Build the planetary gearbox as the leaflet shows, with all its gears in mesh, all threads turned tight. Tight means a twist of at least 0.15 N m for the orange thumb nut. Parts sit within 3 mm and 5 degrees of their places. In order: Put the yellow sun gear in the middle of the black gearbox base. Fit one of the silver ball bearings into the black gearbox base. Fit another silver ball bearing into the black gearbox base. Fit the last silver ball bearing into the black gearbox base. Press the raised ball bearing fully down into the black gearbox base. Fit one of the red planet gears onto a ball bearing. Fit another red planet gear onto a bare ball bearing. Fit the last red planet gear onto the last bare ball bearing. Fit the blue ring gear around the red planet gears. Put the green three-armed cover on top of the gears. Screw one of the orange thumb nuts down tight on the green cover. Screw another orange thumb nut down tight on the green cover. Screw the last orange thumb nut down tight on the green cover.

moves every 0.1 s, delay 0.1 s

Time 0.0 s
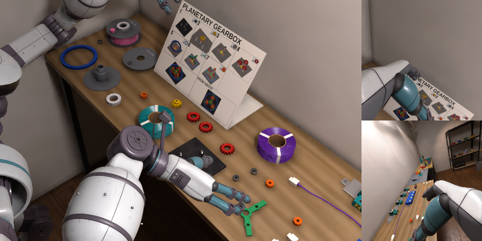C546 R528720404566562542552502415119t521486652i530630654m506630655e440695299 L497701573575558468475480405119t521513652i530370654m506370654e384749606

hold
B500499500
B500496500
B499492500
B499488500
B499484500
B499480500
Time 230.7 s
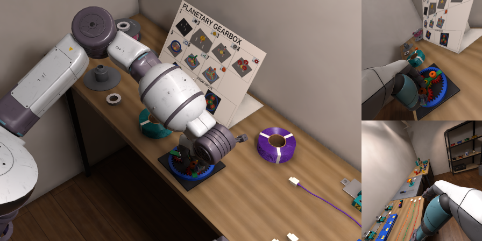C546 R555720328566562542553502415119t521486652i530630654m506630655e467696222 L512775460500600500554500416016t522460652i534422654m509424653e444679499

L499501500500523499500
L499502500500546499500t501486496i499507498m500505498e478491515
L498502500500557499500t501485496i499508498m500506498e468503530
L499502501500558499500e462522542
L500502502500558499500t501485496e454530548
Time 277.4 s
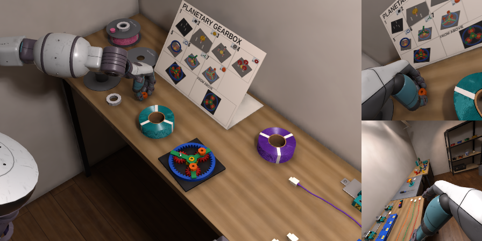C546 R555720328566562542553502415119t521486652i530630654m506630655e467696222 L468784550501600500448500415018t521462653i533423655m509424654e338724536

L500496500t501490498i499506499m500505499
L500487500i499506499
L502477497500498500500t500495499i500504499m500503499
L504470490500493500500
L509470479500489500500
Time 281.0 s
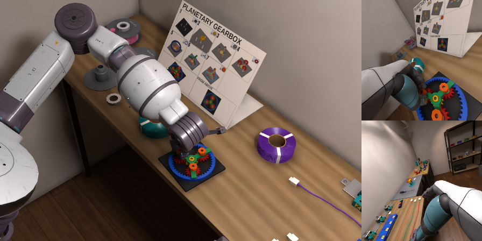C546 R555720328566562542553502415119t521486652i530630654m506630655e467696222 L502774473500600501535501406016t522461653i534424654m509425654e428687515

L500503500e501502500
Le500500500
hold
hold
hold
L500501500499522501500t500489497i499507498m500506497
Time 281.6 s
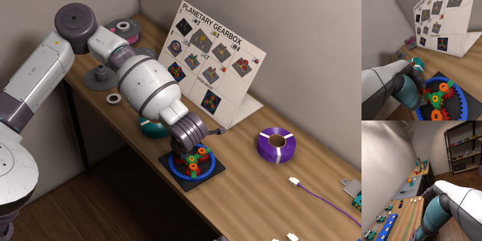C546 R555720328566562542553502415119t521486652i530630654m506630655e467696222 L502775473500600501535501406016t522460652i534424654m509425654e428687515

L500502500499544501500t500486496i499508498m500507497e470497517
L499501500500555500500t500485496i499509498m500509497
L499501500500556499500i499508498m500508497e450520532
L499502501500556499500
L499502502499555499500e438524530
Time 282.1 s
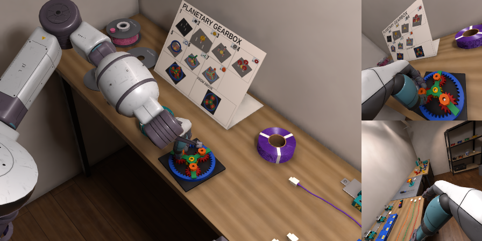C546 R555719328566562542553502415119t521486652i530630654m506630655e467696222 L502775473499600501466501406014t521459652i534424655m509425654e413689524

L499502502499553499500
L500501501499550499500e443520520
L500502502499546499500
L500502502499542499500e463514509
L500502501499539500500
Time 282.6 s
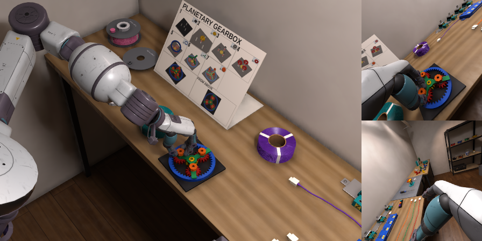C546 R555720328566562542553502415119t521486652i530630654m506630655e467696222 L502775474500600502405500469014t521460653i534425655m509425654e386699535

L501502501499536500500
L501502501499534500500
L501501501499533500500e495518504
L501501501499533500500e499526505
Re500500500 L501502501499534500500e506532504
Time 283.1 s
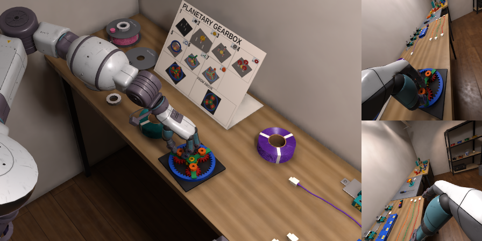C546 R555720328566562542553502415119t521486652i530630654m506630655e467696222 L502775474500600502406500533014t521460653i534425655m509425654e378705537

L501501501499535500500
L501501501499536501500
L502501501500538501500t502485496i498507498
L502501501500541501500
L502501500500546501500e542508492
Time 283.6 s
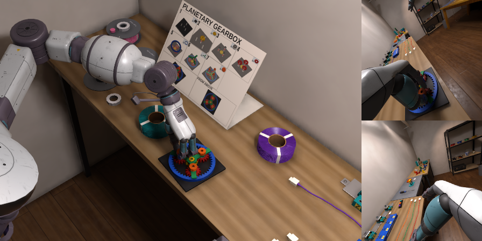C546 R555720328566562542553502415119t521486652i530630654m506630655e467696222 L502775474501600501443500582014t522460653i534425655m509425654e385716538

L502501500500551501500t500487496m500506497e550504488
L502501500501554501500t499488496
L502501499501556501500t499489497i499507498m500506498e556502481
L501501499501556502500e554493478
L501501499501556502500t499488497e551488476
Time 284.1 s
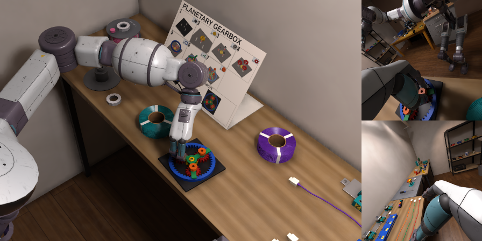C546 R555720328566562542552502415119t521486652i530630654m506630655e467696222 L502775474502600500530499595014t523459653i534424655m509425654e408719532

L501501499502556501500t500494498i499503499m500503499
L501501498502556501500t500499500i499500500m500500499e539480476
L501500499502542501500t501500500i500499500e529468479
L501497499502520501500t499500500m500499500e514470486
L500497500501491501500t500501500i500500499m500499500e499481497
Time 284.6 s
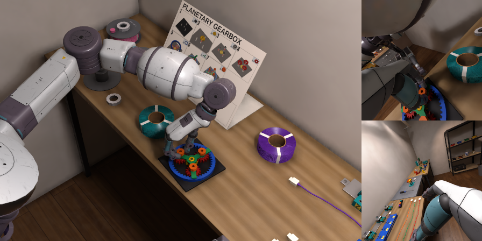C546 R555720328566562542552502415119t521486652i530630654m506630655e467695222 L503775474502600499594499533017t523461653i534422655m509425654e429710521

Re500499501 L500497502500465500500t499501500i500499500m500498500e482490509
L499499503500449500500t500505499i499496499m500494500
L499499502499444500500t499506500i499493499m500492500
L499499501499443500500m500493500
L499499501499442499500i500498500m500497500e447503523
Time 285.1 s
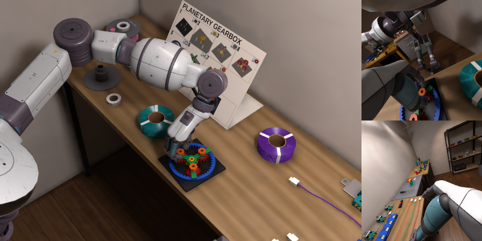C546 R555720328566562542553502415119t521486652i530630654m506630655e467696222 L503775474501600501561499579026t522465653i534418654m509419654e419707526

L498500500499443499500m500500501
L498499500499443498500e441497518
L498499500498447498500e447494513
L499499500498453498500
L499500500499458498500e463490505
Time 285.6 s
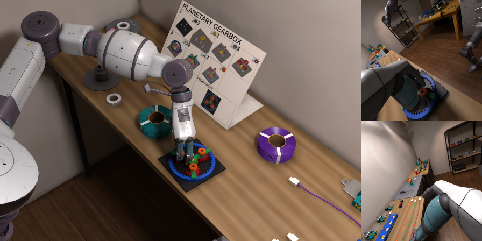C546 R555719328566562542553502415119t521486652i530630654m506630655e467696222 L502775474500600502466498594031t522468653i534416654m509416655e392706535

L499500499499463498500
L499499499499467498500
L499500499500469499500
L499500500500469499500e488498501
L500500499500469499500e492509503
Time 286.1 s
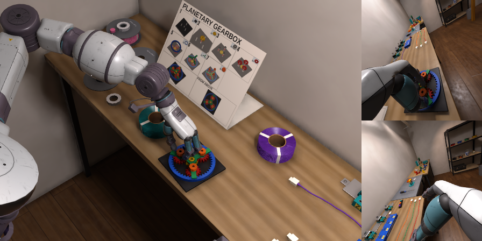C546 R555720328566562542553502415119t521486652i530630654m506630655e467696222 L502775474500600501415499553031t522468653i534416654m509416655e379700536

L500500500500469500500e498518504
L500500500501469500500e503520504
L500500500501466499500e509522503
L500500499501461499500
L500500499501457499500
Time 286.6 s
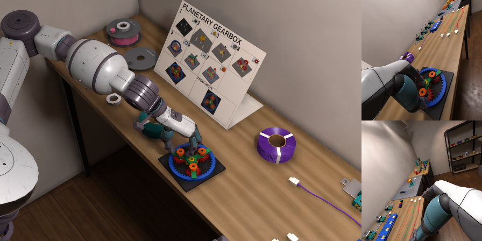C546 R555720328566562542553502415119t521486652i530630654m506630655e467695222 L502775474500600500400500499031t522468653i534416654m509416655e379708537

L500500499501454500500
L500500498501451500500
L501500498501447500500e560487482
L501500499501445501500e563484477
L501500499501444501500e564485472
